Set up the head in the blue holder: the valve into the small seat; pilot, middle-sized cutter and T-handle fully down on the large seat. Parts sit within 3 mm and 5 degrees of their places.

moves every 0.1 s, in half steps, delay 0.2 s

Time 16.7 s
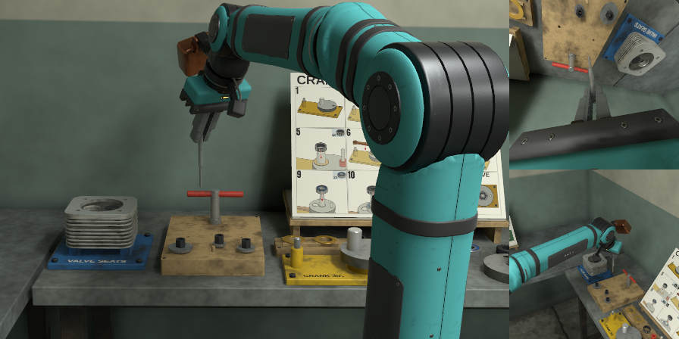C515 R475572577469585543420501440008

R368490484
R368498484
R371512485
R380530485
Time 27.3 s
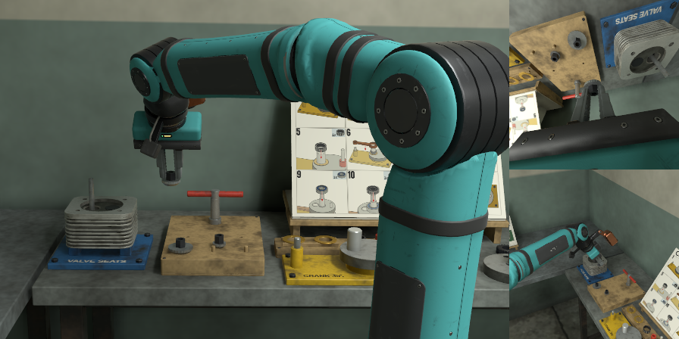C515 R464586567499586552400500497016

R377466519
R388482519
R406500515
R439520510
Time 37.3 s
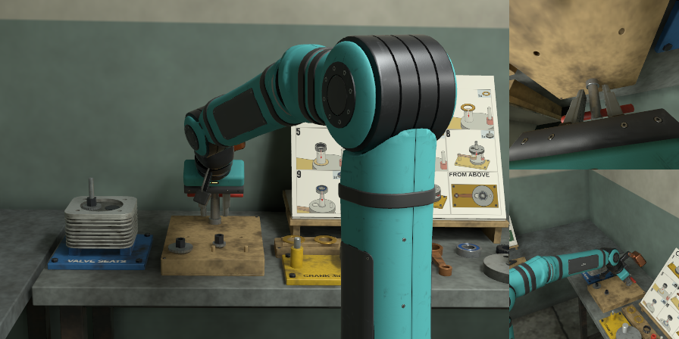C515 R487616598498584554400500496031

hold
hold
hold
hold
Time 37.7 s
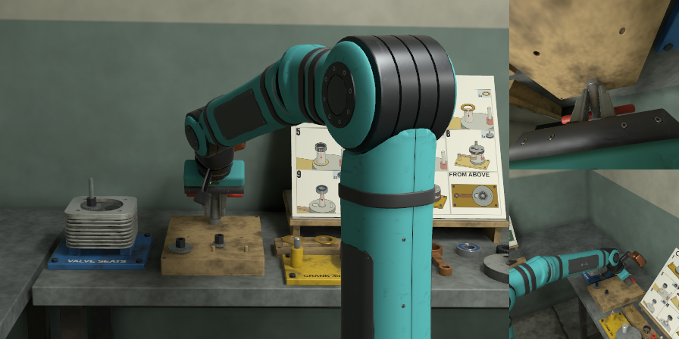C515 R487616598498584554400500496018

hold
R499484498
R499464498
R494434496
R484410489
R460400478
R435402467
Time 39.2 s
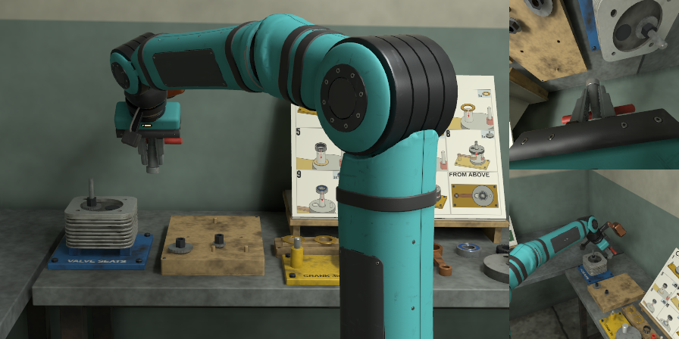C515 R454585582499584554400501497018

R397478450
R413498457
R446518472
R474528485
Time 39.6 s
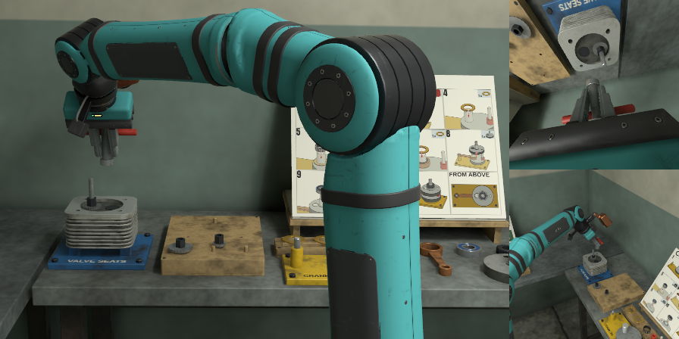C515 R436581574499584554400501497018

R495522493
hold
hold
hold
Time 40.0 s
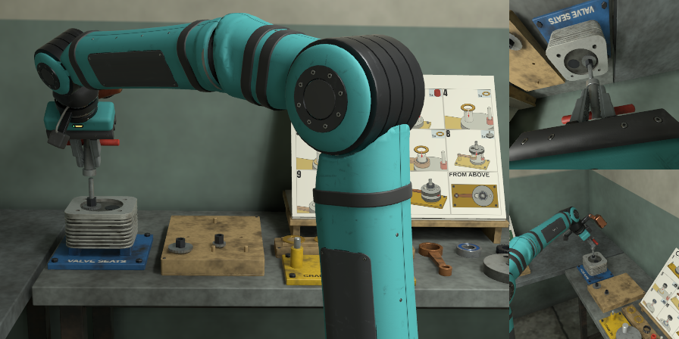C515 R432585572498584554400500496018

hold
hold
R503496501
R504496500
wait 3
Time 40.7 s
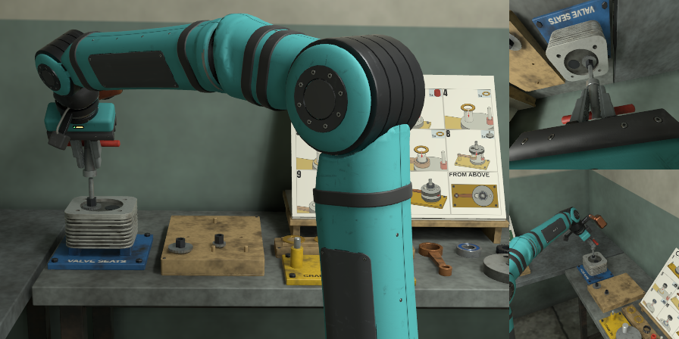C515 R433585572498584554400500496018

hold
R502498499
R502502499
R502508499501502502500
R504510498
R504512498
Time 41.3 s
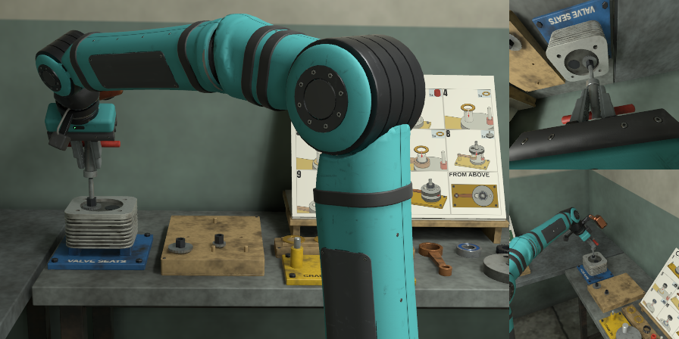C515 R433586572498584554400500497018

R504510498500500500500
R502512499
R502512499
R502512499
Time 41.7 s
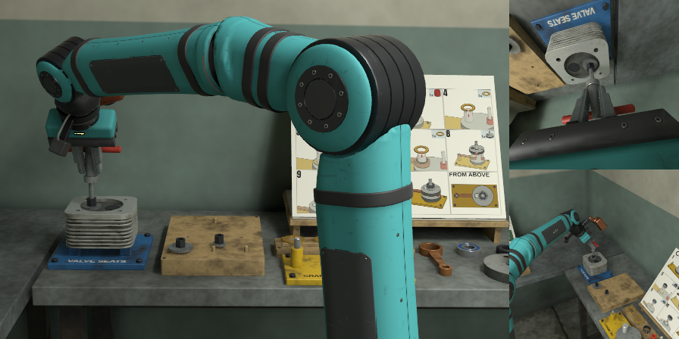C515 R433589572498584554400500497018

R504510498
R504510498
R502510499
R502512499
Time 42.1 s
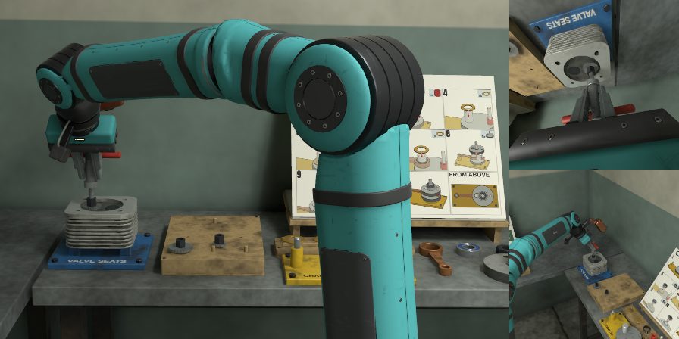C515 R433591572499584554400500497018

R502512499
R502512499
R502512499
R501512497
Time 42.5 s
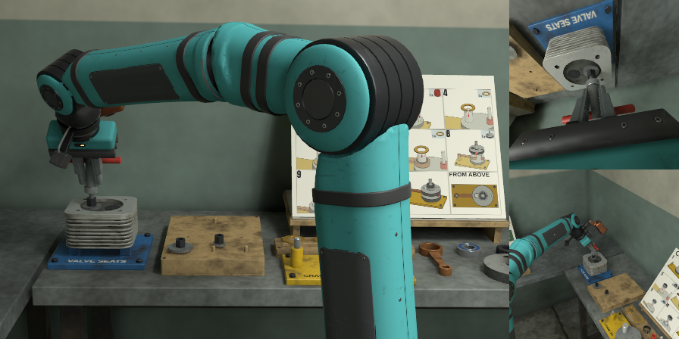C515 R433594572499584554400500497018

R501510497
R501510497
R502510499
R504512498
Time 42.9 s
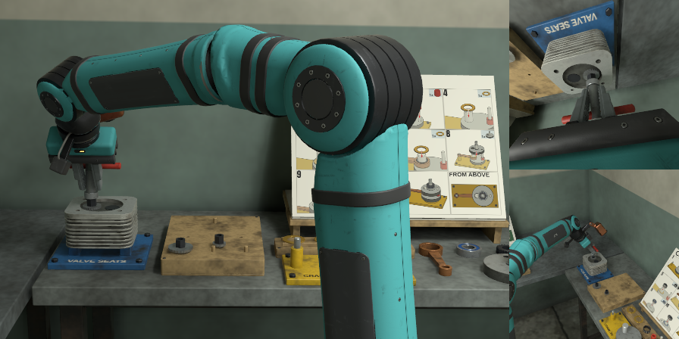C515 R433596572499584554400500497018

R504512498
R504510498
R502504499
hold
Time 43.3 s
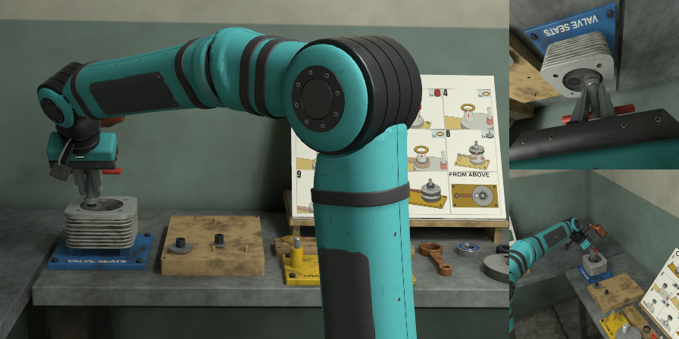C515 R433599572499584554400500497018

hold
R502498499500500500512
R504496498
R503486492
R503472483500500500510
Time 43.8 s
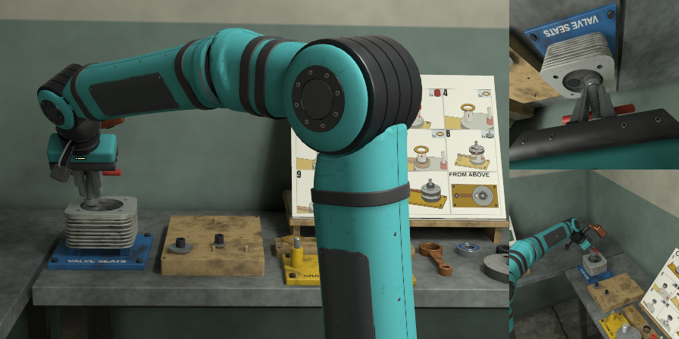C515 R433599572499584554400500497030

R503450468
R503432457500500500512
R505412447
R504400444498500501506
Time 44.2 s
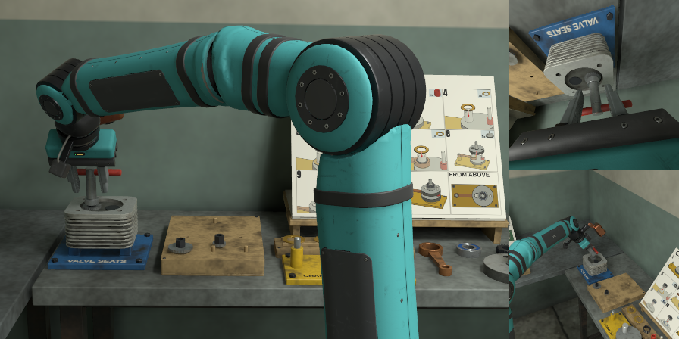C515 R433594569499584554400500497049

R504394450
R504396459
R502416471500500500500
R503440481
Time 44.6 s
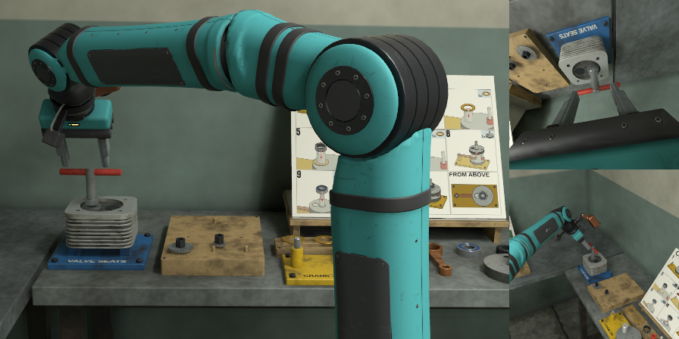C515 R433578560498584554400500497058

R502468490
R503484497500500500503
hold
hold
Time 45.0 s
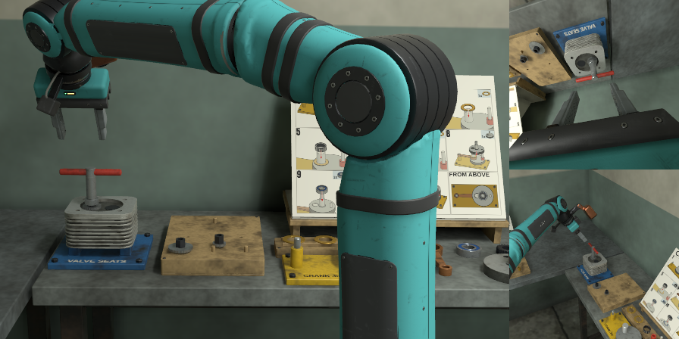C515 R433568557499584554400500497059

hold
hold
hold
hold
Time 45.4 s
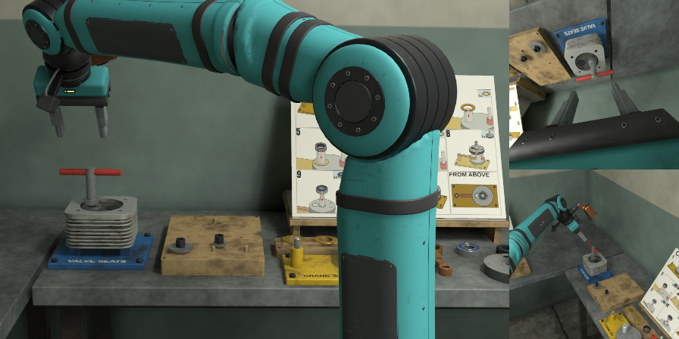C515 R433568558499584554400500497061

hold
hold
hold
hold
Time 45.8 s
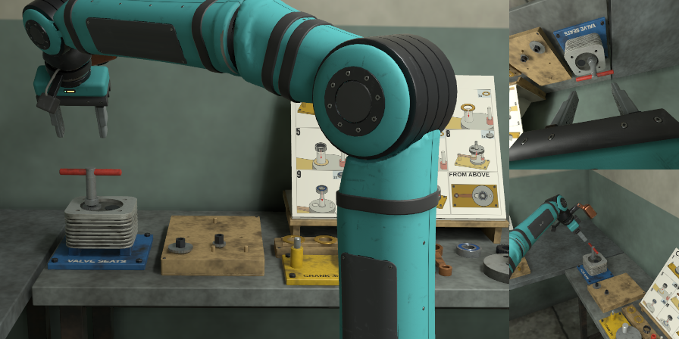C515 R433568558499584554400500497061

done
